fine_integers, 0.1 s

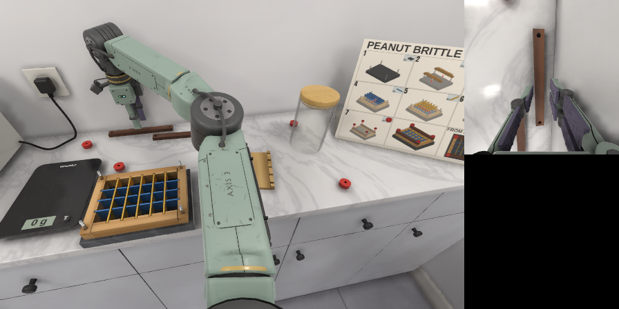R 781 405 52, 13 5 -99, 94 31 14, 29. Base. Head 9 43. Camera 238 13 449, 73 11 -68, 15 -99 0
78118,40497,5181,17909,24815,1763,2901,0,0,0,1491,7462

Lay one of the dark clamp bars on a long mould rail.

78125,40425,5153,17905,24790,1799,2901,0,4,2,1491,7462
